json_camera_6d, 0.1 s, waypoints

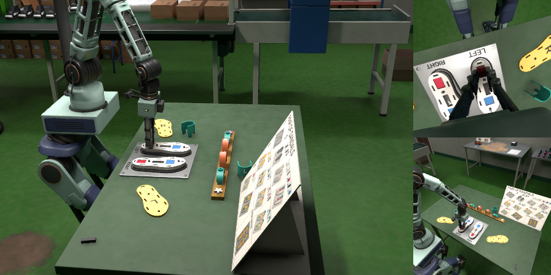R -209 6 1703, -5 83 56, 13 -55 83, 21. Base. Camera 1616, -3 -90 -43
{"arm": {"position": [-0.209, 0.006, 1.703], "rotation": [-0.991, -0.114, 0.075, 0.125, -0.547, 0.828], "gripper": 0.021}, "base": [0.000, 0.000, 0.000]}

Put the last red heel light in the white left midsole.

{"arm": {"position": [-0.209, 0.007, 1.703], "rotation": [-0.991, -0.112, 0.072, 0.122, -0.544, 0.830], "gripper": 0.010}, "base": [0.000, 0.000, 0.000]}
